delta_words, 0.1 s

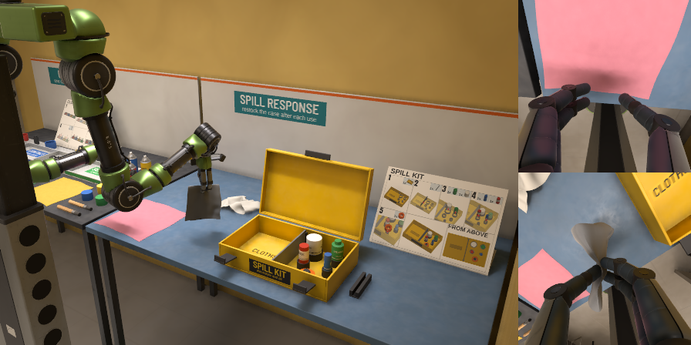R -211 697 1570, 1 100 0, 40 0 -92, 0, tips 0 -11 144, 12 3 146, -12 3 146. L -555 809 1666, 0 100 0, 84 0 -54, 40, tips 0 29 145, 12 -28 146, -12 -28 147. Base. Camera 1736, 0 38 93, 100 1 0

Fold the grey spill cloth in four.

R left 39 down 11 away 25 ccw 8t500519490i500486493m500484492 L right 0 close 1t500500500i500499500m500499500 B500500500
